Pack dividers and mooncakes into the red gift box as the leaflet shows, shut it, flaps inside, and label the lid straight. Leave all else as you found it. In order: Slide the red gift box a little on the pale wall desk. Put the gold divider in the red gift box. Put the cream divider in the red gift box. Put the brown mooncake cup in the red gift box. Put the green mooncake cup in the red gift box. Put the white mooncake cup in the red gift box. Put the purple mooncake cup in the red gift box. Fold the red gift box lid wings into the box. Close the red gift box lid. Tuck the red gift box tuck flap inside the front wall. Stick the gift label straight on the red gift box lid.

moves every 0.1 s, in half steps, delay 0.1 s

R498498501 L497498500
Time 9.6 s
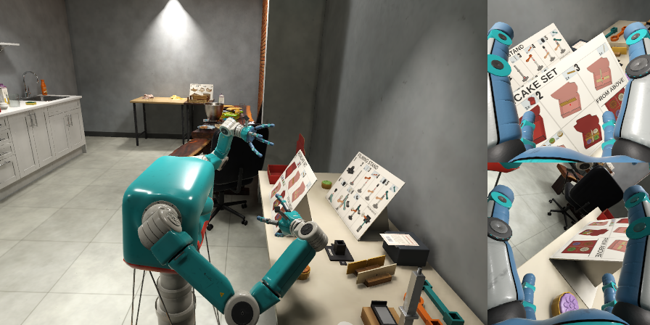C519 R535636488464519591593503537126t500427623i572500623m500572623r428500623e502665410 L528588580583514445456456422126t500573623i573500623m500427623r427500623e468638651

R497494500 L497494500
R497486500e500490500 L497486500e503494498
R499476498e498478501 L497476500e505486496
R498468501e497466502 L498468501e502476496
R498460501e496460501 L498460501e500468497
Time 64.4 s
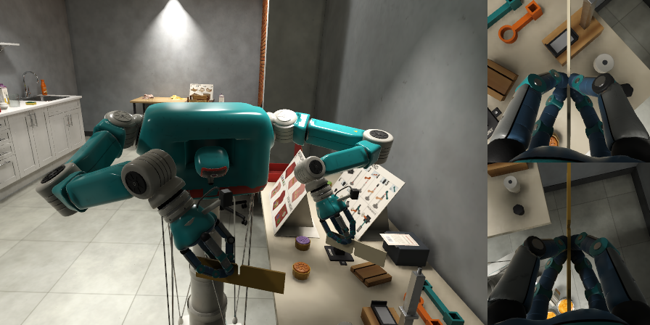C519 R493591358562577484430545445000t500493622i507500623m500507622r492500623e403575404 L572613423546577455489454412000t500507622i507500622m500493623r492500622e609565484

Ri468496474r533496471 L456462470500534500500e493474481
Ri468496474r533496471 L456462470500536500500
Ri468496474r533496471 L457460468499536502500
Ri468496474r533496471 L457462468499536502500e493492488
Ri468496474r533496471 L457460468498536501500e491492487
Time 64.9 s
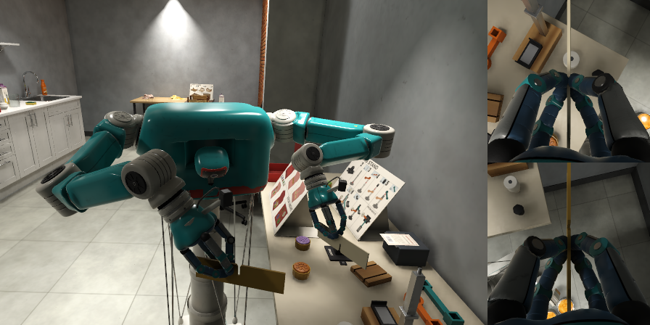C519 R493591358562577484430545445000t500493622i507500623m500507622r492500623e403575404 L559603413528577443460455420000t500507622i507500622m500493623r492500622e607560480

Ri468496474r533496471 L457462468498536499500e495490488
Ri468496474r533496471 L457462468500536500500
Ri468496474r533496471 L456462470499536502500
Ri468496474r533496471 L457460468498536501500
Ri468496474r533496471 L457460468498534499500
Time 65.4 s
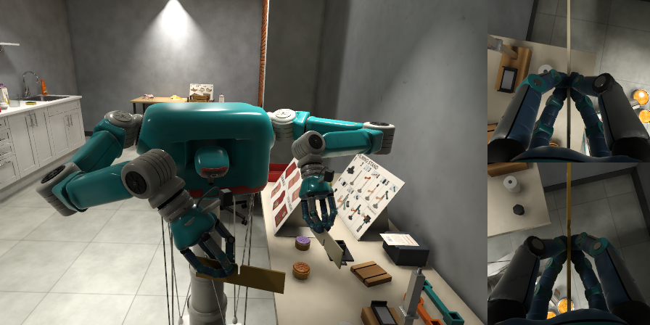C519 R492592358562577484430545445000t500493622i507500623m500507622r492500623e403575404 L547594404507577436436455438000t500507622i507500622m500493623r492500622e605556476

Ri468496474r533496471 L457462468500536500500
Ri468496474r533496471 L457462468499536502500
Ri468496474r533496471 L457462468499536502500
Ri468496474r533496471 L467468477498528499500
Ri468496474r533496471 L484482489
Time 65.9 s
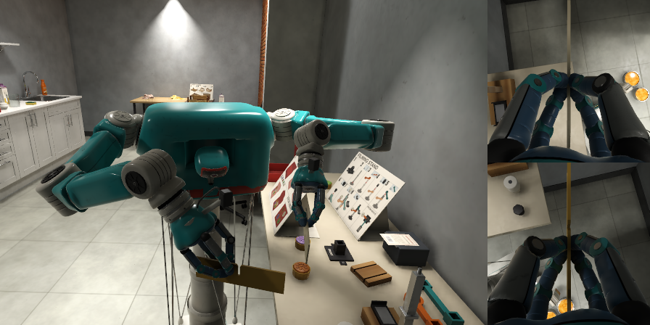C519 R493591358562577484430545445000t500493622i507500623m500507622r492500623e403575404 L536585396488577437420455460000t500507622i507500622m500493623r492500622e602554471

Ri468496474r533496471
Ri468496474r533496471
Ri468496474r533496471
Ri468496474r533496471
Ri468496474r533496471 L501498502t500478483i469500473m499534469
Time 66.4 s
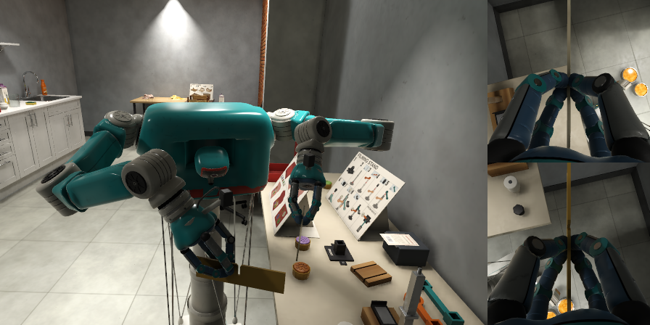C519 R493591358562577484430545445000t500493622i507500623m500507622r492500623e403575404 L534583394485576437418455465000t500507622i507500622m500493623r492500622e601553470

Ri468496474r533496471 B496499500
Ri468496474r533496471 B489499500
Ri468496474r533496471 B481500497
R497494510i468496474r533496471 B474500494
Ri468496474r533496471 B467501492
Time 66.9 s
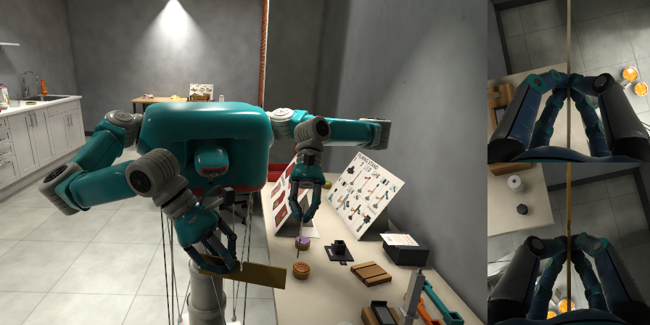C519 R493592364562577485431545444000t500493622i507500623m500507622r492500623e401575410 L534583401485576437419455464000t500507622i507500622m500493623r492500622e599553479

Ri468496474r533496471 B459501492
Ri468496474r533496471 B452501491
Ri468496474r533496471 B447502492
Ri468496474r533496471 B442502492
Ri469496474r533496471 B438502493
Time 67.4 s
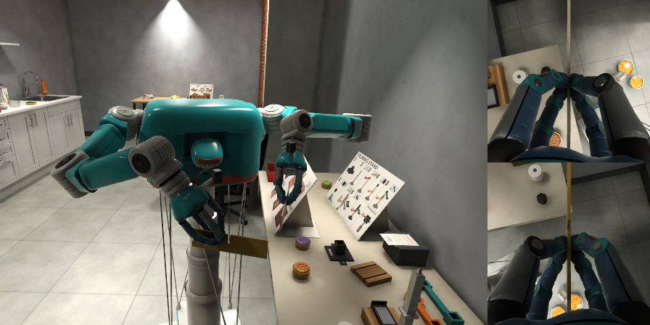C519 R485592388562577484430545444000t500493622i507500623m500507622r492500623e393575436 L526583424485576437418455464000t500507622i507500622m500493623r492500622e592553504

Ri469496474r533496471 B434502494
Ri469496474r533496471 B431502495
Ri469496474r533496471 B429502496
Ri469496474r533496471 B428502497
Ri469495474r533496471 B429501498
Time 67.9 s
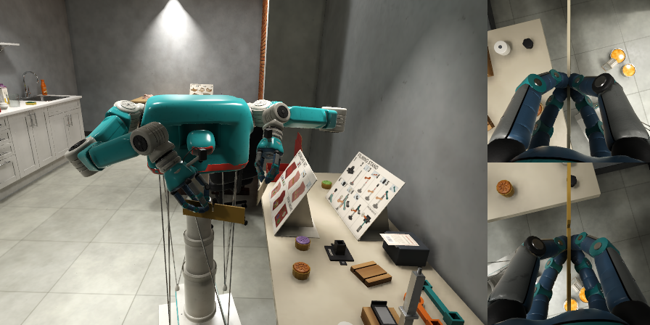C519 R475592420562577484430545445000t500493622i507500623m500507622r492500623e385575466 L516583456484576437418455465000t500507622i507500622m500493623r492500622e584553531

Ri469495474r533496471 B430501499
Ri469495474r533496471 B432501499
Ri469495474r533496471 B435501499
Ri469495474r533496471 B438501500
Ri469495474r533496471 B442501500
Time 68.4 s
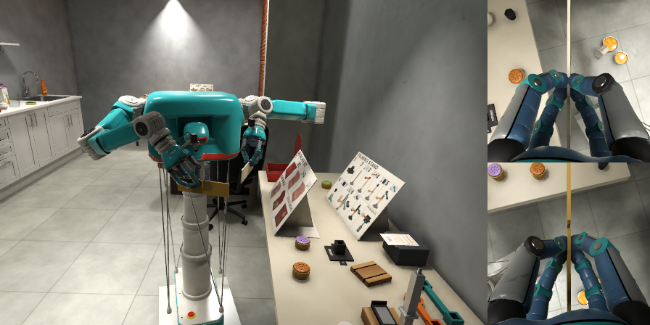C519 R463592459562577483429545446000t500493622i507500623m500507622r492500623e373575509 L505583495484576438418455466000t500507622i507500622m500493623r492500622e572553572

Ri469495474r533496471 B448501500
Ri469495474r533496471 B454501500
Ri469495474r533496471 B461500501
Ri469495474r533496471 Lm499534468r532500471 B468500501
Ri469495474r533496471 Lm499534468 B475500501
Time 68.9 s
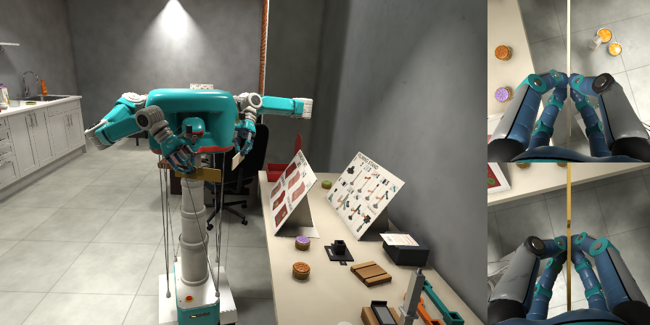C519 R457591483562577483429545446000t500493622i507500623m500507622r492500623e368575529 L499583518484576437417455466000t500507622i507500622m500493623r492500622e567553592

Ri469495474r533496471 Lm499534468 B482500501
Ri469495475r533496472 Lm499534468 B491500501
Ri469495475r533496472 Lt499478483m499534468 B497500502
Ri469495474r533496471 Lt499478483m499534468 B500500506
Ri469495474r533496471 Lt499478483m499534468 B501500512
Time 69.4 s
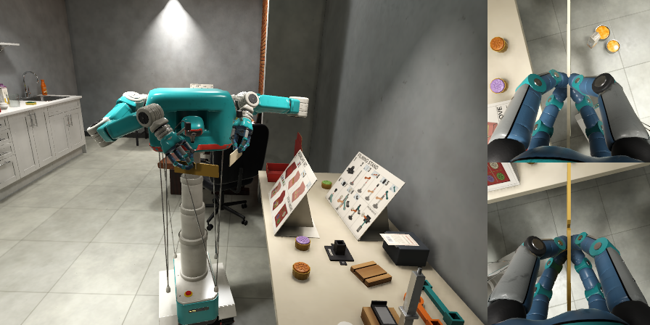C519 R455592490562577483429545446000t500493622i507500623m500507622r492500623e366575536 L497583525484576438418455466000t500507622i507500622m500493623r492500622e565553600

Ri469495475r533496472 Lt499478483m499534468 B501501518
Ri469495475r533496472 Lt499478483m499534468 B501501523
R501496502i469495475r533496472 Lt499478483m499534468 B501502528
Ri469495475r533496472 Lt499478483m499534468 B501503534
Ri469495475r533496472 L501498503t499478483m499534468 B501504539
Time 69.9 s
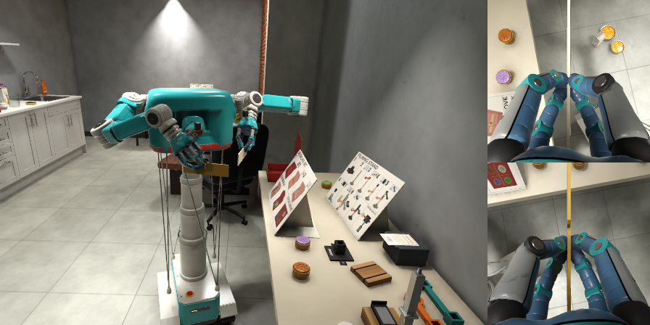C519 R466592492563577488434545440000t500493622i507500623m500507622r492500623e375575530 L505583530489576436421455459000t500507622i507500622m500493623r492500622e567553612

R501498503i469495475r533496472 Lt499478483m499534468 B500506542
Ri469495475r533495472 Lt499478483m499534468 B500507546
R499496502i469495475r533495472 L499496502t499478483m499534468 B501509553
R501496503i469495475r533495472 Lt499478483m499534468 B501511557
Ri469495475r533495472 Lt499478483m498534468 B502513561
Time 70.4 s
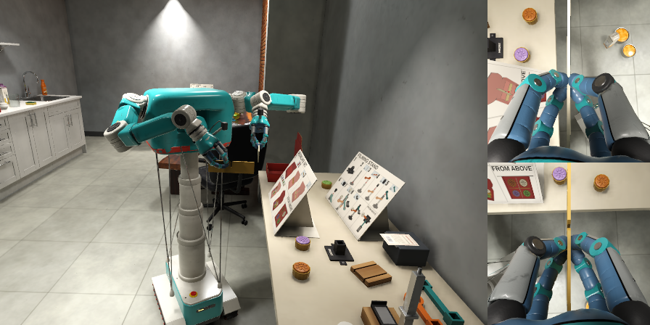C519 R488591498564577498444545431000t500493622i507500623m500507622r492500623e390575522 L520583543499576435428455447000t500507622i507500622m500493623r492500622e568553631

Ri469495475r533495472 Lt499478483m498534468 B503515566
R501496503500498500500i469495475m500468470r533495472 L501498503t499478483m498534468 B504517565
Ri469495475r533495472 Lt499478484m498534469 B503520565
R500498500i469495475r533495472 Lt499478484m498534469 B503522567
Ri469495475r533495472 Lm498534469 B503525571
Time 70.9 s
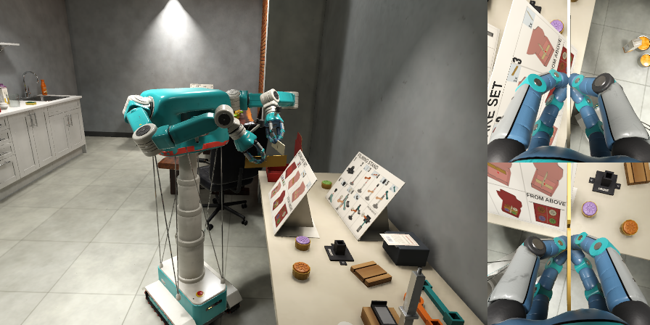C519 R520591515562577515464545418000t500493622i507500623m500507622r492500623e420575513 L540583566516576437444455431000t500507622i507500622m500493623r492500622e564553664

Ri469495475r533495472 Lm498534469 B503528571
R503498500i469495475r533495472 Lm498534469 B503530570
R500498500i469495475r533495471 L500498500m498534469 B503533571
Ri469495475r533495471 Lm498534469 B503536566
Ri469495475r533495472 Lm498534469 B502539563
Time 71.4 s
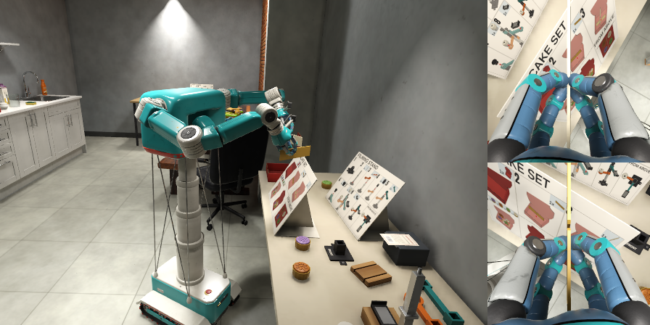C519 R557591549553577536495545411000t500493622i507500623m500507622r492500623e468575512 L558583604537576447472455415000t500507622i507500622m500493623r492500622e544553707

Ri469495475r533495472 Li470499474m498534469 B502542562
Ri469495475r533495472 L498496501m498534469 B502546562
Ri469495475r533495471 Lt499478484m498534469 B502549561
Ri469495475r533495471 Lt499478484m498534469 B501551561
Ri469495475r533495471 Lt499478484m498534469 B501554559
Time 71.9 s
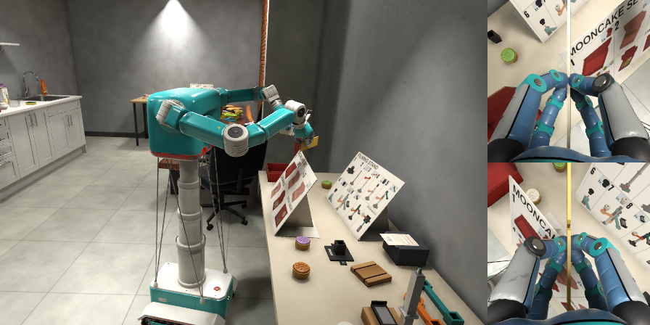C519 R580592588539577551523545414000t500493622i507500623m500507622r492500623e506575525 L563583640551576461499455411000t500507622i507500622m500493623r492500622e518553734

Ri469495475r533495472 Lt499478484m498534469 B501558558
Ri469495475r533495472 Lt499478484m498534469 B500561556
R500498502i469495475r533495472 Lt499478484m498534469 B499563554
Ri469495475r533495471 Lt499478484m498534469 B500566550
Ri469495475r533495471 Lt499478484m498534469 B501569546
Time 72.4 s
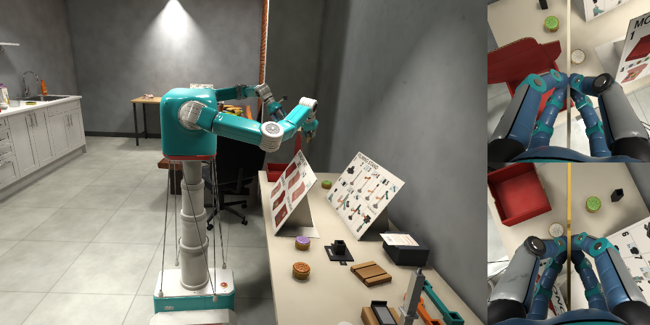C519 R589592629523577560547545424000t500493622i507500623m500507622r492500623e536575547 L558583674560576477525455415000t500507622i507500622m500493623r492500622e488553750

Ri469495475r533495471 Lt499478484m498534469 B502572542
Ri469495475r533495472 Lt499478484m498534469 B504574544
Ri469495475r533495472 Lt499478484m498534469 B505575560
Ri469495475r533495471 Lt499478484i470499474m498534469 B508578543
Ri469495475r533495471 Lt499478484i470499474m498534469r532499471 B509579530
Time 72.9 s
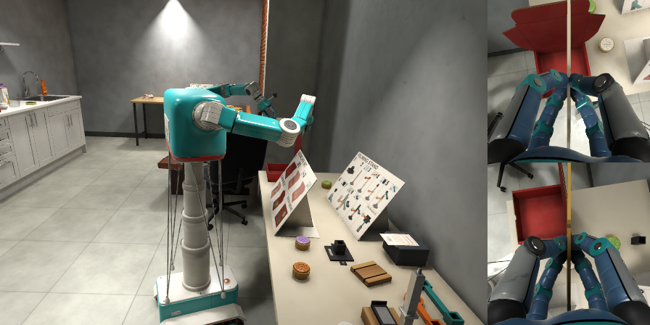C519 R586591657510576564562545436000t500493622i507500623m500507622r492500623e550575564 L547583695564576490542455421000t500507622i507500622m500493623r492500622e466553755

Ri469495475r533495471 Lt499478484i470499474m498534469r532499471 B509581524
R498496495i469495475r533495471 Lt499478484i470499474m498534469r532499471 B508582517
Ri469495475r533495471 Lt499478483i470499474m498534468r532499471 B507584512
Ri469495475r533495471 Lt499478483i470499474m498534468r532499471 B506585506
Ri469495475r533495471 Lt499478484i470499474m498534469r532499471 B506586501
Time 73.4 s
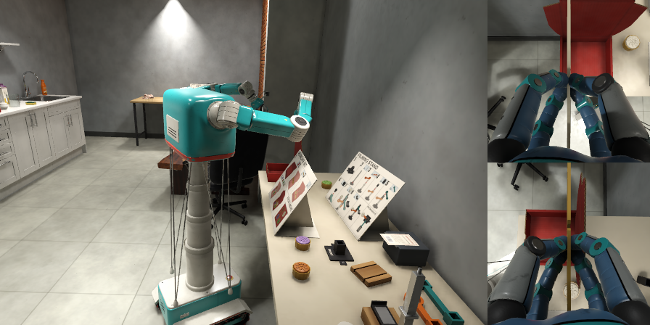C519 R583592683499577564572545447000t500493622i507500623m500507622r492500623e564575585 L538583713565576501555455430000t500507622i507500622m500493623r492500622e447553758

R499496495i469495475r533495471 Lt499478484i470499474m498534468r532499471 B505587495
Ri469495475r533495471 L498496499t499478484i470499474m498534468r532499471 B504588489
R498496496500502500500i469495475r533495471 Lt499478484i470499474m498534468r532499471 B503589488
Ri469495475r533495471 Lt499478484i470499474m498534468r532499471
Ri469495475r533495471 Lt499478484i470499474m498534468r532499471
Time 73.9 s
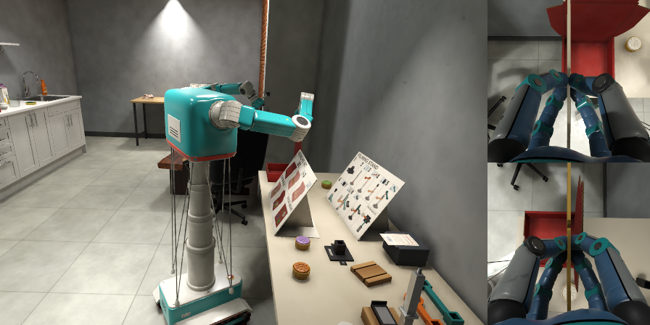C519 R586592678501577564569545444000t500493622i507500623m500507622r492500623e562575580 L542583710564576499553455428000t500507622i507500622m500493623r492500622e453553758

Ri469495475r533495471 Lt499478484i470499474m498534468r532499471
Ri469495475r533495471 Lt499478484i470499474m498534468r532499471
Ri469494475r533495471 Lt499478484i470499474m498534468r532499471
Ri469494475r533495471 Lt499478484i470499474m498534468r532499471
R498494492i469494475r533495471 Lt499478483i470499474m498534468
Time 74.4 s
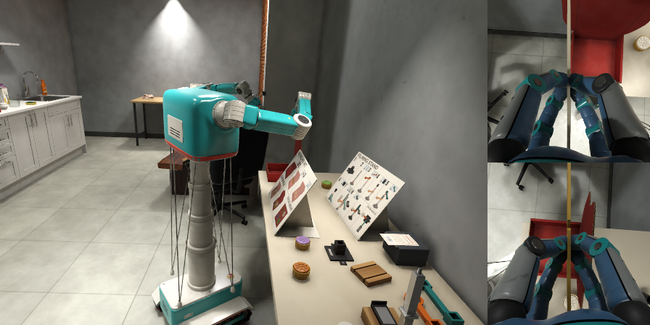C519 R582592689496577564574545450000t500493622i507500623m500507622r492500623e567575589 L536583718564576504558455433000t500507622i507500622m500493623r492500622e443553758

Ri469494475r533495471 Lt499478483i470499474m498534468
R490496506i469494475r533495471 Lt499478484i470499474m498534468r532499471
R498500504i469494475r533495471 Lt499478484i470499474m498534468r532499471 B500500500
R480520491i469494475r533495471 L503500499t499478484i470499474m498534468r532499471
R454546467500502500500i469494475r533495471 L512498486500502500500t499478483i470499474m498534468
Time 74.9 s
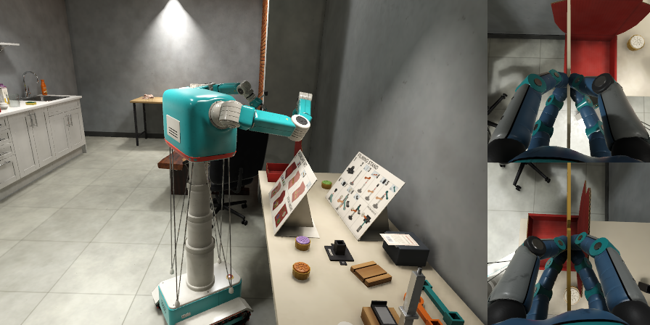C519 R584591682500577564571545446000t500493622i507500623m500507622r492500623e564575583 L538583714565576501554454430000t500507622i507500622m500493623r492500622e449553758

R438560456500506500500i469494475r533495471 L503490474501506498500t499478483i470499474m498534468
R434572487i469494475r533495471 L499496497500502500500t499478483i470499474m498534468
R449580511500498500500i469494475r533495471 L497500510t499478484i470499474m498534468r532499471
R463582519500496500500i469494475r533495471 L493498505500498500500t499478484i470499474m498534468r532499471
R476588523i469494475r533495471 L491496500t499478483i470499474m498534468
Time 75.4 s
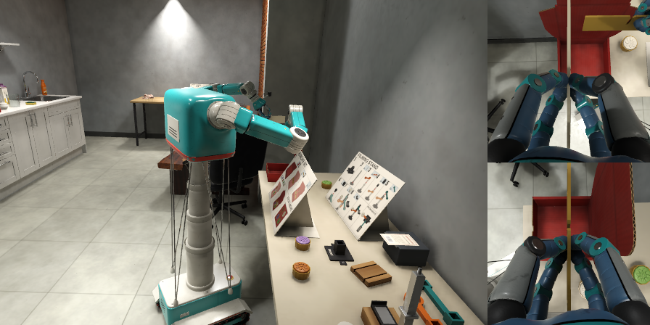C519 R570612675502577564569545443000t500493622i507500623m500507622r492500623e558589572 L542583710564577498552455427000t500507622i507500622m500493623r492500622e453553758

R488594530500498500500i469494475r533495471 L492496502500498500500t499478483i470499474m498534468
R496598537i469494475r533495471 L496498507t499478483i470499474m498534468
R499598536i469494475r533495471 Lt499478483i470499474m498534468r532499470
R499594531i469494475r533495471e467542537 Lt499478483i470499474m498534468r532499470
R498594529i469494475r533495471 L497496496t499478484i470499474m498534468r532499470
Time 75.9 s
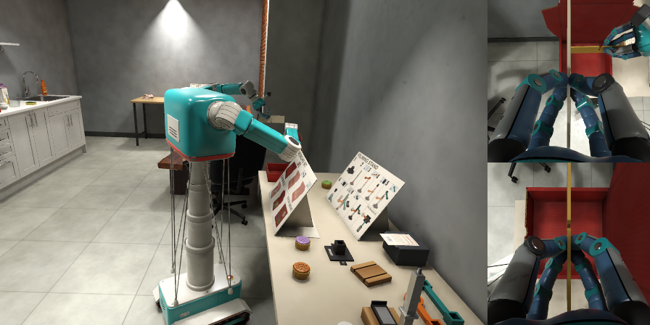C519 R569638684501577564570545444000t500493622i507500623m500507622r492500623e551601581 L542583711564577499552455428000t500507622i507500622m500493623r492500622e453553758

R498566521i469494475r533495471 Lt499478484i470499474m498534468r532499470
R498526508i469494475r533495471 Lt499478483i470499474m498534468r532499470
Ri469494475r533495471 Lt499478483i470499474m498534468r532499470
Ri469494475r533495471 Lt499478484i470499474m498534468r532499470
R498496499i469494475r533495471 Lt499478484i470499474m498534468r532499470
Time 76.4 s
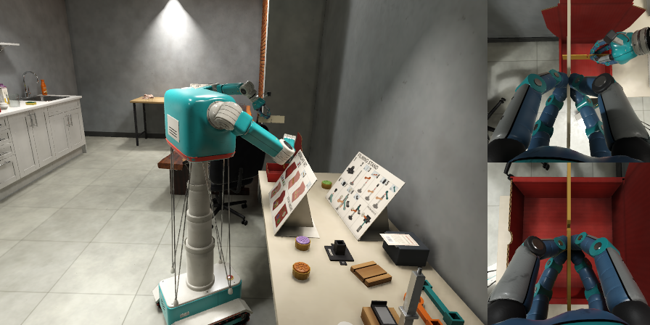C519 R568650687501577564570545444000t500493622i507500623m500507622r492500623e548604584 L542583710564577499552455428000t500507622i507500622m500493623r492500622e453553758

Ri469494475r533495471 Lt499478484i470499474m498534468r532499470
R500504500i469494475r533495471 Lt499478484i470499474m498534468r532499470
R501522498i469494475r533495471 Lt499478484i470499474m498534468r532499470
R499540497500502500500i469494476r533495472 Lt499478484m498534468
R499546497i469494476r533495472 Lt499478484m498534468
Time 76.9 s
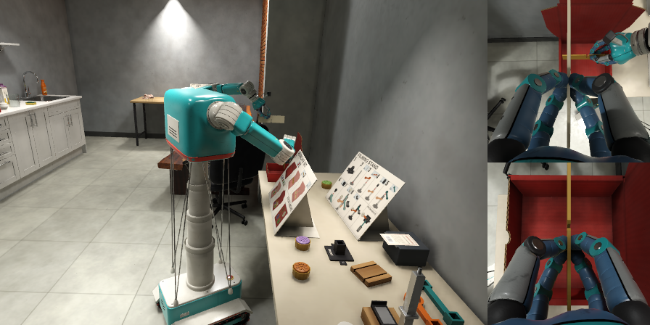C519 R569652687501577564569545444000t500493622i507500623m500507622r492500623e547604585 L542583710564577499552455428000t500507622i507500622m500493623r492500622e453553758

R498546499i469494475r533495471 Lt499478484m498534468
R498544499i469494475r533495471 Lt499478484i470499475m498534468
R498540499i469494475r533495471 Lt499478484i470499475m498534468
R498530499i469494475r533495472 Lt499478484i470499475m498534468
R499524497i469494475r533494472 Lt499478484i470499475m498534468r533499470
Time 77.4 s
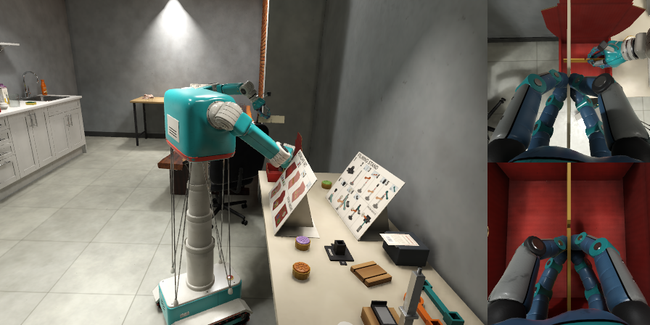C519 R569666687502577564569545444000t500493622i507500623m500507622r492500623e543608588 L541583710564577499552455428000t500507622i507500622m500493623r492500622e453553758

R498518499i469494475r533494472 Lt499478484i470499475m498534468r533499470
R498512499i469494475r533494471 Lt499478484i470499475m498534468r533499470
R498504499i469494475r533494471 Lt499478484i470499475m498534468r533499470
Ri469494475r532494472 Lt499478484i470499475m498534468r533499470
Ri469494475r532494472 Lt499478484i470499475m498534468r533499470
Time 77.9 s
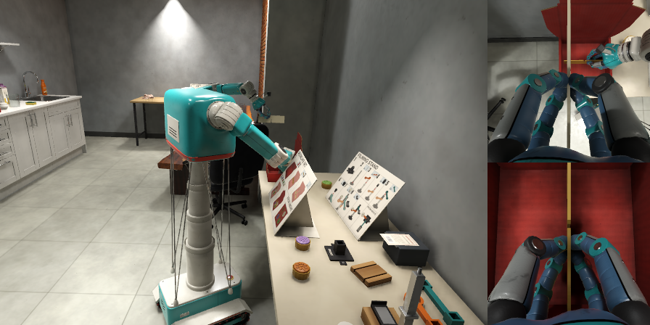C519 R569670687502577564569545444000t500493622i507500623m500507622r492500623e541609589 L541583710564577499552455428000t500507622i507500622m500493623r492500622e453553758

Ri469494475r532494472 Lt499478484i470499475m498534468r533499470
Rt500517488i478498485m500477482r523498483 Lt499478484i470499475m498534468r533499470
Rt500504498i494499497m500494497r506499497 Lt499478484i470499475m498534468r533499470
Rt500499500i501500500m500501500r499500500 Lt499478484i470499475m498534468r533499470
Rt500498500i502500500m500502500r498500500 Lt499478484i470499475m498534468r533499470
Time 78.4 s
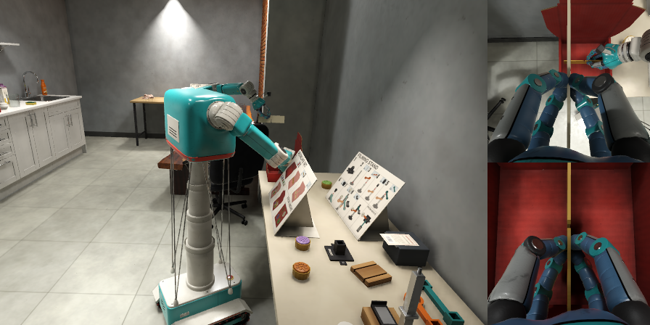C519 R569670687502577564569545444003t500492623i508500624m500508623r491500623e541609589 L541583710564577499552455428000t500507622i507500622m500493623r492500622e453553758

Rt500497499i503500499m500503499r497500499 Lt499478484i470499475m498534468r533499470
Rt500495499i506500499m500505499r495500499 Lt499478484i470499475m498534468r533499470
Rt500489500i512500499m500511500r489500500 Lt499478484i470499475m498534468r533499470
Ri511500500m500511501 Lt499478484i470499475m498534468r533499470
Rt500494501i506500501m500507501r494500501 Lt499478484i470499475m498534468r533499470
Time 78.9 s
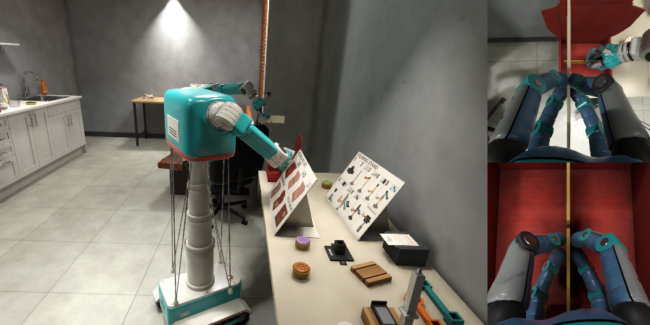C519 R569670687502577564569545444019t500483623i516500622m500515622r484500622e541609589 L541583710564577499552455428000t500507622i507500622m500493623r492500622e453553758

Lt499478484i470499475m497534468r533499470
Rt500501500 Lt499478484i470499475m497534468r533499470
Rt500501500 Lt499478484i470499475m497534468r533499470
Rr501500500 Lt499478484i470499475m497534468r533499470
Lt499478484i470499475m497534468r533499470
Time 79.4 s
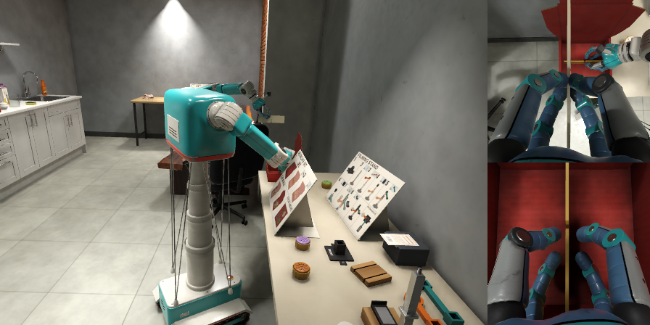C519 R569670687502577564569545444027t500480623i520500624m500520623r480500623e541609589 L541583710564577499552455428000t500507622i507500622m500493623r492500622e453553758

Lt499478484i470499475m497534468r533499470
Lt499478484i470499475m497534468r533499470
Lt499478484i470499475m497534468r533499470
R498494499t500494500i505500500m500505501r494500500 Lt499478484i470499475m497534468r533499470
R498484499t500486500i514500500m500514501r486500500 L496496498t499478484i470499475m497534468r533499470
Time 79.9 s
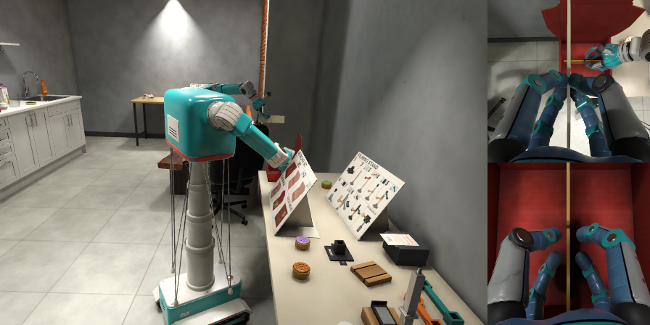C519 R569670687502577564569545444026t500480623i520500624m500520623r480500623e542609589 L541583710564577499552455428000t500507622i507500622m500493623r492500622e453553758

R498472499t500478500i522500500m500522500r478500500 Lt499478484i470499475m497534468r533499470
R500462500t500476500i525500500m500525500r475500500 L496494498t499478484i470499475m497534468r533499470
R498452499 Lt499478484i470499475m497534468r533499470
R498438499i511500499 Lt499478484i470499475m497534468r533499470
R497422496498500499500 L502510496t499478484i470499475m497534468r533499470
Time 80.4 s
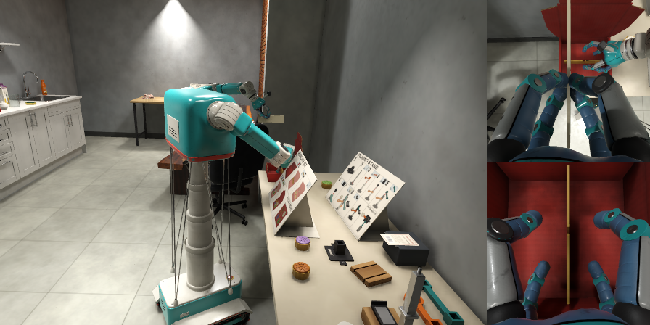C519 R568663687502577564569545444077t500454624i545500624m500545624r456500624e544607586 L541583710564577499552455428000t500507622i507500622m500493623r492500622e453553758

R490410488497502501500 L511544488t499478484i470499475m497534468r533499470
R484406478495504502500e524478472 L518574478t499478484i470499475m497534468r533499470
R483402473493504501500 L520584475t499478484i470499475m497534468r533499470
R481400472493506501500 L519584474t499478484i470499475m497534468r533499470
R479400471493506501500 L518584475t499478484i470499475m497534468r533499470
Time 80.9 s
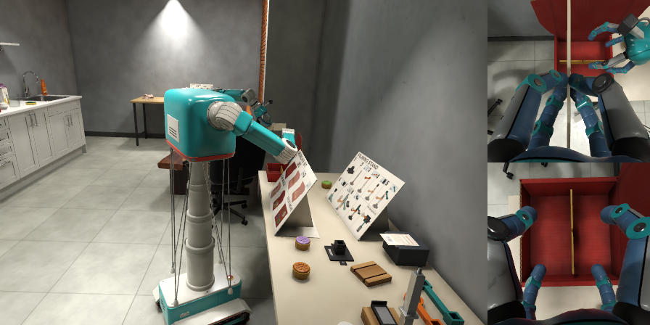C519 R566639683503579561568543440084t500451623i549500623m500549624r451500623e551600580 L545597707564577499553455428000t500507622i507500622m500493623r492500622e457561756

R480400469493504501500 L518584475t499478484i470499475m497534468
R483406464493504501500 L520584475t499478483i470499475m497534467r533499469
R482414457493506501500 L520586475t499478483i470499475m497534467r533499469e519550476
R484426449492506502500 L519584474t499478483i470499475m497534467r533499469
R489436440493506501500 L519582474t499478484i470499475m497534468r533499470
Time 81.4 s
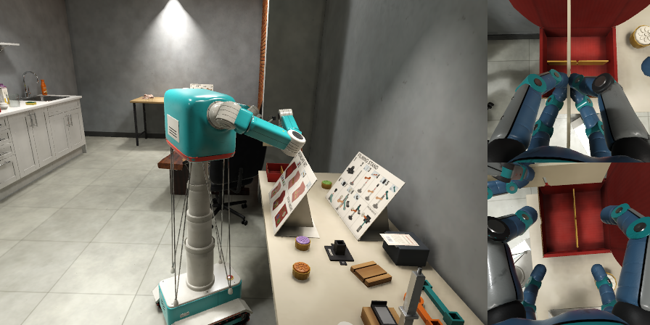C519 R561612672507583555563539433084t500451623i549500623m500549624r451500623e559587574 L552623700564577499553455428000t500507622i507500622m500493623r492500622e465579749

R489450431493506501500 L519582476t499478484i470499475m497534468r533499470
R492460421493504501500 L519584476500502500500t499478484i470499475m497534467r533499469
R497472412494504503500e504492434 L520584475t499478483i470499475m497534467r533499469
R498482406494506503500e498496427 L517572477t499478484m497534468r533499470
R499488400493506501500e494492418 L508538486t499478484m497534468r533499470
